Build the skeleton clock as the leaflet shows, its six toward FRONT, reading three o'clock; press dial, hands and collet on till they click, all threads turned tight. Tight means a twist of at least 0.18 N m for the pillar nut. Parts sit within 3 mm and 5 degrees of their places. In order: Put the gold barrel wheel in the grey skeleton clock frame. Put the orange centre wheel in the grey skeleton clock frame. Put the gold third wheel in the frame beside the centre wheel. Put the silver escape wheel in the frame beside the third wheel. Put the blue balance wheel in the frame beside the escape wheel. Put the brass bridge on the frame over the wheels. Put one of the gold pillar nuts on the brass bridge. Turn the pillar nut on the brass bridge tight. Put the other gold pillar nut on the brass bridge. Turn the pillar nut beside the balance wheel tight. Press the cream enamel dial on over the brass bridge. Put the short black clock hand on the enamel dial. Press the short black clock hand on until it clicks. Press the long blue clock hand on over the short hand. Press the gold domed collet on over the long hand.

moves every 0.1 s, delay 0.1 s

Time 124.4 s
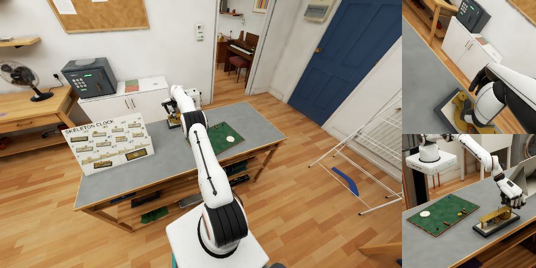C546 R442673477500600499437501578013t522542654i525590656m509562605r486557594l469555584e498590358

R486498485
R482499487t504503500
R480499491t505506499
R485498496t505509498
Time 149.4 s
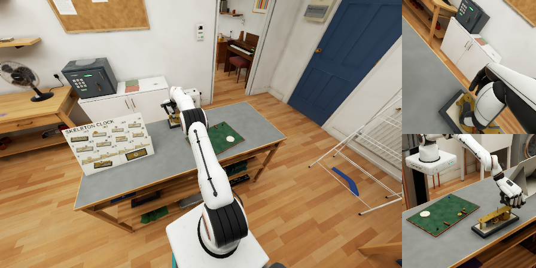C546 R440674475499600500438499578020t522536656i524593656m509562605r486558594l470555585e497586357

R481498490t502512497
R482498491t504513497
R500499484t502508498
R516499476t501498500
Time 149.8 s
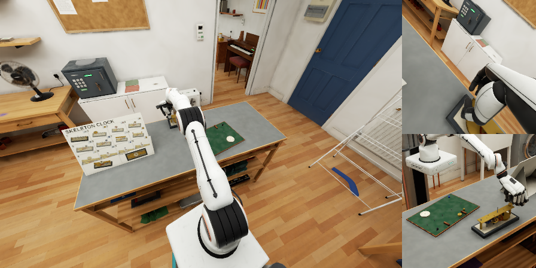C546 R436674470500600500438500578007t525549653i524593656m509562605r486558594l470555585e496582353

R518497488t500494501
R513498505
R512501512
R514500511t500499501
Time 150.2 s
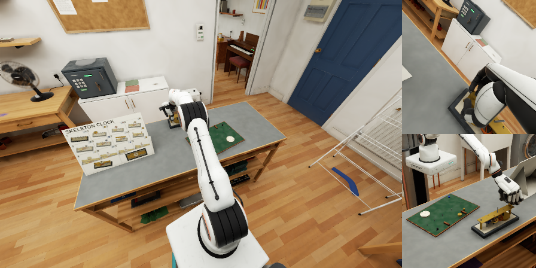C546 R442674470499600500438499578013t524543654i524593656m509562605r486558594l470555585e499578353

R516498508
R518499508i500497500
R505500513
R490500520i501492498
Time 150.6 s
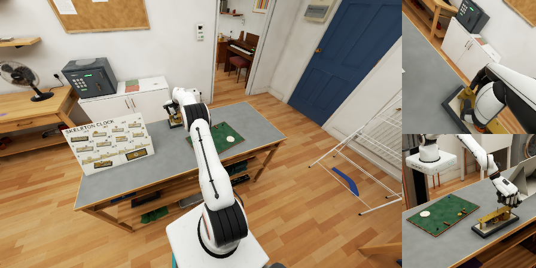C546 R446674474499600500438500578013t524542655i524593657m509562605r486558594l470555585e500583356

R483499513i500497499
R487499497i500500499
R487498487i500501500
R484499485t504505498
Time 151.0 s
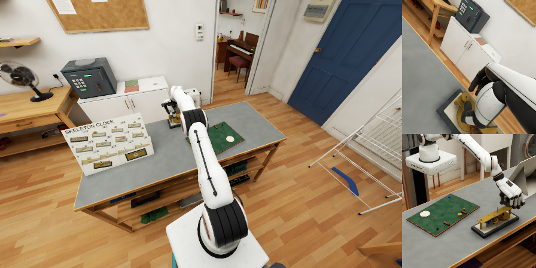C546 R441674476500600500437500578017t519538656i525591656m509562605r486558594l470555585e498587357

R480499487t507506498
R479498491t506508497
R489498493t511511497
R506499493t515514496
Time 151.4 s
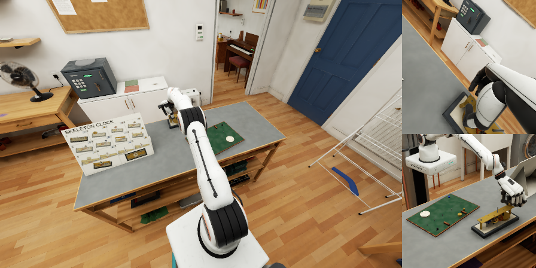C546 R436674473499600500437499578016t523539655i525591656m509562605r486558594l470555585e496585356

R517498497t505508498
R514498499t498499501
Rt496496502
hold
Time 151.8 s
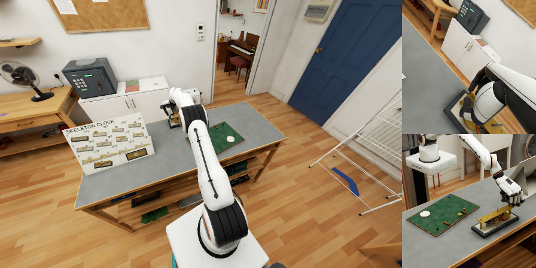C546 R441673472499600500438499578010t526545654i525591656m509562605r486558594l470555585e498582355

hold
Rt499499500
Rt499504500i500498500
Rt499506500i500496500
Rt500505500
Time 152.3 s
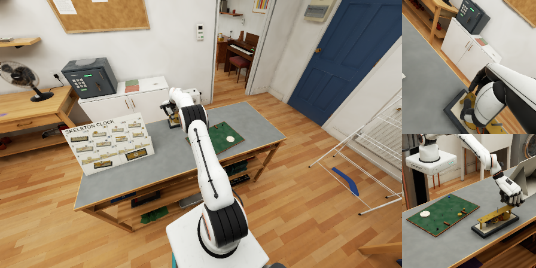C546 R441674472499600500438499578010t524544655i525590656m509562605r486558594l470555585e498582355

Rt500498500i500496500
Ri500496500
Ri500496500
Ri501495500
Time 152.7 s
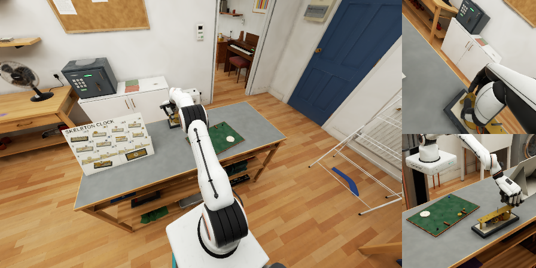C546 R441674472499600500438499578009t524544655i525586657m509562605r486558594l470555585e498582355

Rt501506498i501496498m500500499r500500499l500500499
Rt502512496i502491495m500500496r500500496l501501496
Rt502513495i502490494m500500495
Rt501510496m500500495r500500496l501501496
Rt499510496i501490495m500500495r500500496l501501496
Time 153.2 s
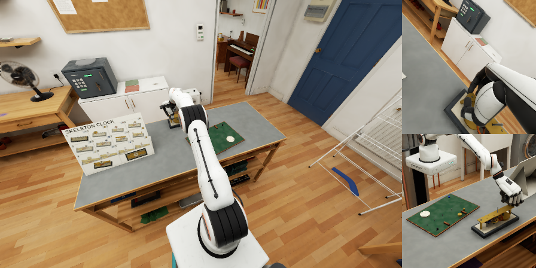C546 R441674472500600500438500578000t526550653i527581655m509562601r486558590l470556581e498582355

Rt499510496i501490495m500500496r500500496
Rt500512494i502488493m500500496r500501496l500501497
Rt500514493i503487492m500500496r499501496l500501497
Rt500515492i503485491m500500496r499501496l500501497
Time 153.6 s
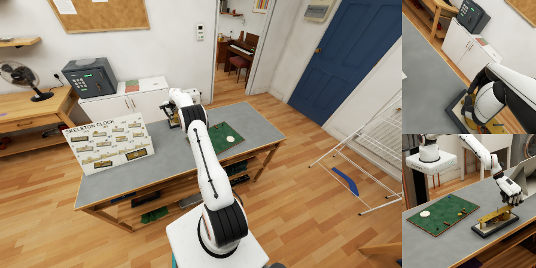C546 R440674472500600500438500578000t526552652i526579654m509562595r486558585l470557577e498582355

Rt500514493m500500496r499501496l500501497
R504495503500502500500t500517493i503483492m500501497
R505495503500509500500m500501497r500502498l500501498
R505495503501516500500t499517493m500502498r500502498
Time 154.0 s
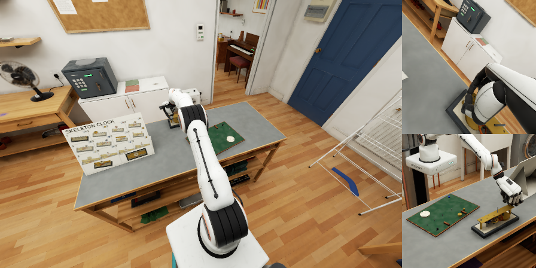C546 R440675471500600499440500580000t528557651i527574653m509562590r486559581l469559573e497581354

R506495503501519500500t500518491i503483490
R506496502500519500500t500518491i503482490
R506496502500519500500t500517491
R507496502501519500500t500518491i503482489
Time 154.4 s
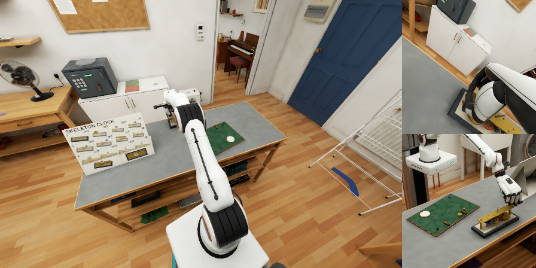C546 R440674471500600499464501593000t528559652i528574654m509564589r486560580l469559572e494578351

R507496501501520500500i503481489
R507497501501520500500i503481488
R508497501500520500500t501519490
R508497500500519500500t502520489i504481488
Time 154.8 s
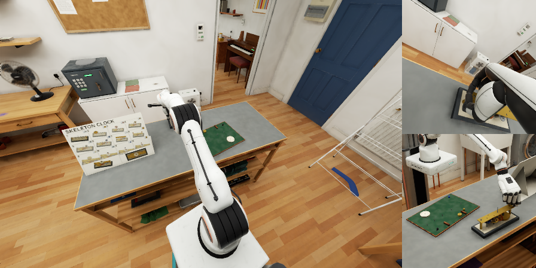C546 R440674471499600500493500600000t527560653i528572655m509564589r486560580l469559572e490578349

R507497500500519499500i503480487
R508498500500518499500i504480487
R508498501500512500500t502521488i504479486
Rt502521487
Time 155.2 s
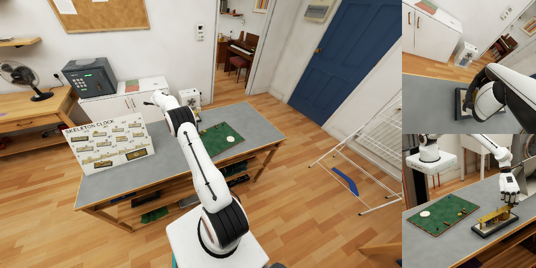C546 R440674471500600500518500598000t526560654i527572656m509564589r486560580l469559572e487582349

Rt502522487
R508499500i504479484
Ri504480485
R508498500t500512492i502489491m500499504r500499502l501499502
Rt498494500i499507497m500499508r500498508l501498504
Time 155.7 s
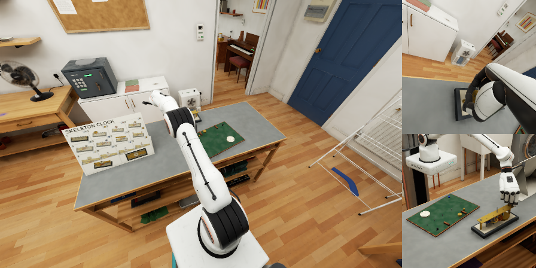C546 R440674471500600500519500598000t526560654i527572657m509564590r486560580l469559572e486582349

Rt498483501i497518500m500498514r500495509l501497511
Rt498482503i497518501m500499512r500498510l501498506
Rt499486502i497516503l500499503
Ri497512503m500500503r500501505l500500503
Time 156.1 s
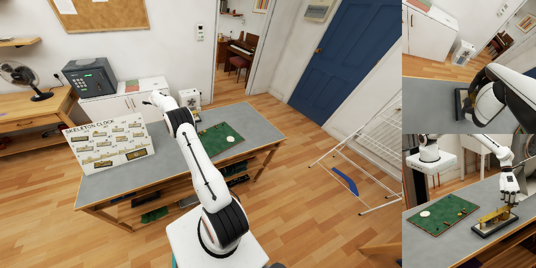C546 R440673471500600500519500598008t525544655i526585654m509562604r486557591l470556581e486582349

Ri497511503l500500502
Ri499505501l501500503
Ri500498500
Ri501496499
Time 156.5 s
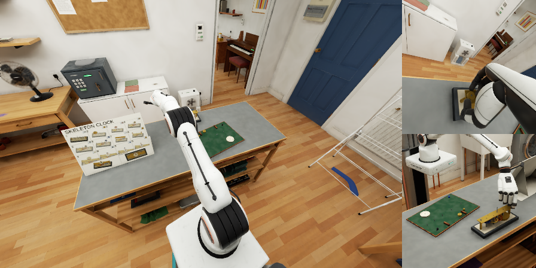C546 R441673472499600500520500598014t524542654i524595657m509562605r486557594l470556584e487582350

Ri501496499
hold
Ri500499500
hold
R501499500500492500500
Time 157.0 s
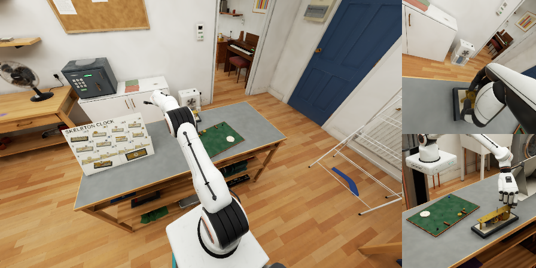C546 R441673472499600500520500598012t524543654i525592657m509562605r486557594l470556584e487582350

R501500500500479500500
R501499500500471500500
R501498500501472501500
R501498500501476501500
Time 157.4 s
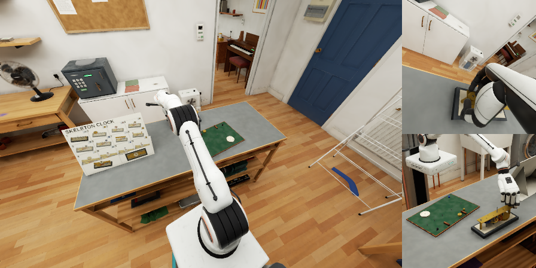C546 R441674472501600499488501599012t524543654i525591657m509562605r486557594l470556584e492578350

R502498501500478501500
R501498501500477502500
R502499501500478502500
R501498501500478502500
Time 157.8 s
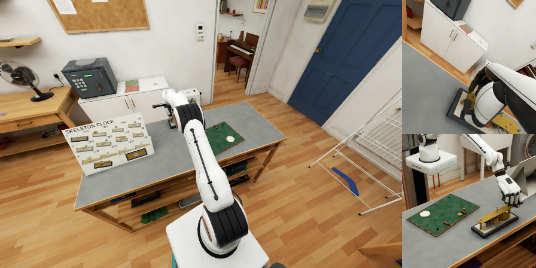C546 R441674472501600500455500589012t524543654i525591657m509562605r486557594l470556584e496579353

R500498500500482502500
R500498500500490502500
hold
hold
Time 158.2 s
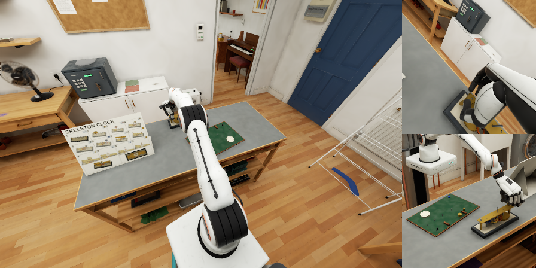C546 R441674472500600501437499578013t525542655i525591657m509562605r486557594l470556584e498582355

hold
Rt499500500i500495500
R501499499
Ri500495500
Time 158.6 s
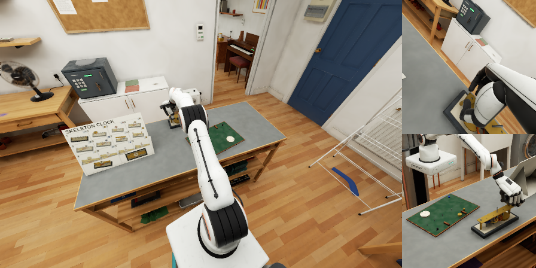C546 R441674472499600500438499578012t525542655i525589657m509562605r486557594l470556584e498582355

Ri501495500
Ri501495500
Ri501495500
Ri500495500
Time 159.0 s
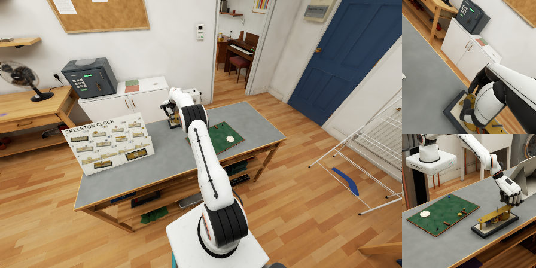C546 R441674472499600500438499578010t525541655i526583657m509562605r486557594l470556584e498582355

Ri500495500
Rt500502499i500499499
Rt500511497i501493496m500500498r500500498l500500499
Rt501519493i503485491m500500496r500500496l500500496
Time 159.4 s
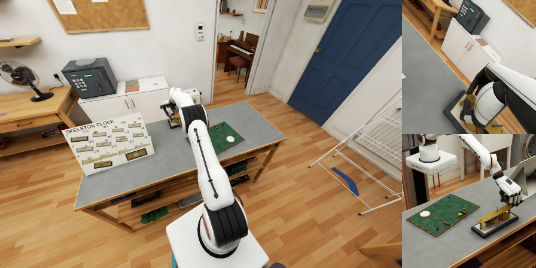C546 R441674472499600500438499578007t525542655i526580656m509562605r486557594l470556584e498582355

Rt502525489i505479487m500499495r500500496l501500496
Ri504482488m500500495r500500496l501501496
Rt500520491i504483490m500500495r500500496l501501497
Ri503486493m500500496r500500496l501501497
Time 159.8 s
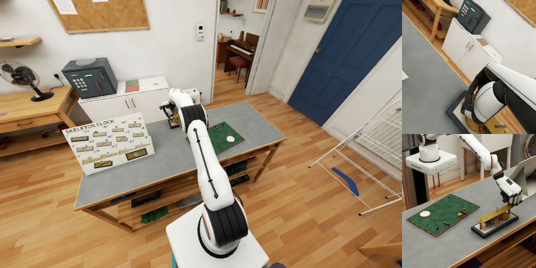C545 R440674471499600500438500578000t528554651i528570651m510561598r486557589l470557579e498582355

R504495504500500500500t500517493m500500496r500501496l500501497
Rt497500503i499504504m499501509r500500507l500498507
Rt496502503
Rt496503502i499504503
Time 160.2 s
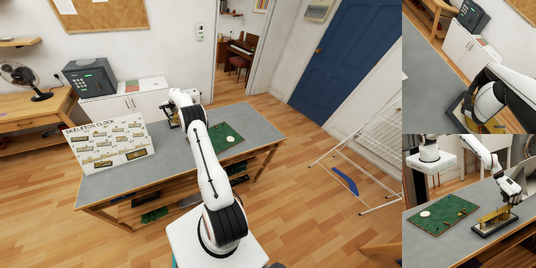C545 R440674472499600500438500578000t528552655i527572656m509561603r486556593l470555583e498582355

Rt496506500
Rt496507499
Rt497503498i500499500
Rt498512493i502491495m500500497r500501497l500501498
Rt499520488i503483489m500499495r500500496l501500496
Rt500525486i504480486r500500496l501501496
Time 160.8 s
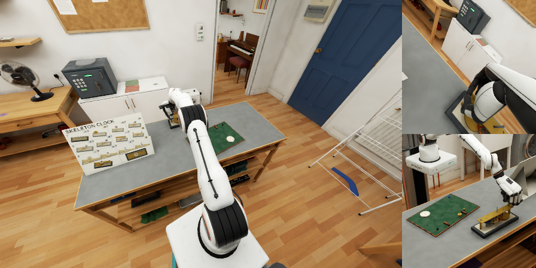C545 R440674472499600500438500578000t529555655i528571655m509562602r486557592l470556583e498582355

Rm500500495r500500496l501501496
Ri503481487m500500495r500500496l501501496
Rt499523487r499500496
Rm500500496r499501496l500501497
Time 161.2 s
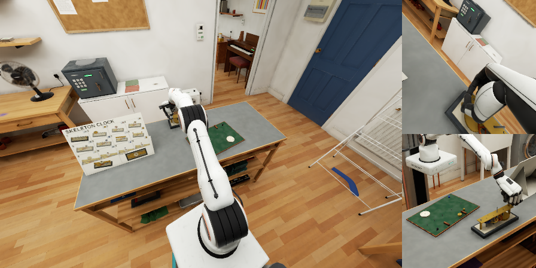C545 R440674472499600500438500578000t529556654i528570655m509561596r486557587l471556578e498582355

Rm500500496r500501496l500501497
Ri504481487m500500496r500501496l500501497
Rm500501496r500501496l500501497
hold
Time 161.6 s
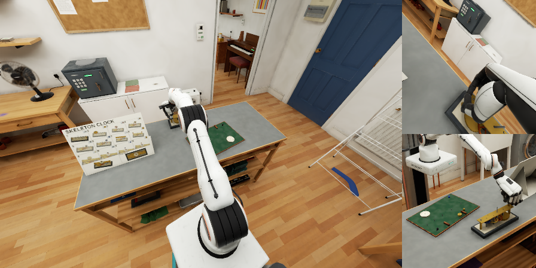C545 R440674472499600500438500578000t529556654i527570655m509562591r486558582l470558574e498582355

Rm500502498r499502498l500501498
Rl500501499
Rm500501499r499502499
R506497503r500502499
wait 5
R506498503500508500500
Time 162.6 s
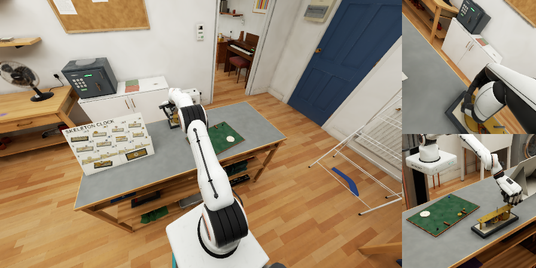C545 R440674472500600500438500578000t529556654i527571655m509564589r486561580l469559572e498582355

R506498503500516500500
R506498502501519500500
R506498502501519500500t500523487
R506498502500519500500
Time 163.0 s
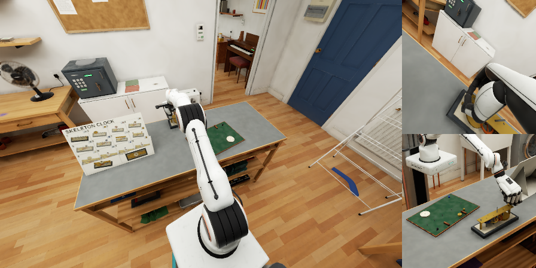C546 R440674472499600500457500590000t528556654i527571655m509564589r486561580l469559572e495578352

R506498501500519500500i504482488
R506498501500519499500
R506498501500519499500
R506498500500519499500t500522487i504481487
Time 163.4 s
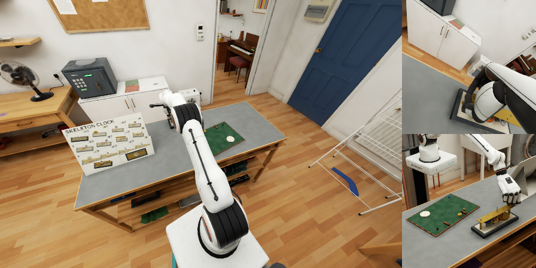C546 R440674472499600500484500599000t528558654i527570655m509564589r486561580l469559572e492578350

R506498500500520500500t501522487
R506499500500520500500i505480486
R506499500500519499500t501523486
R507499499500512499500i505479485
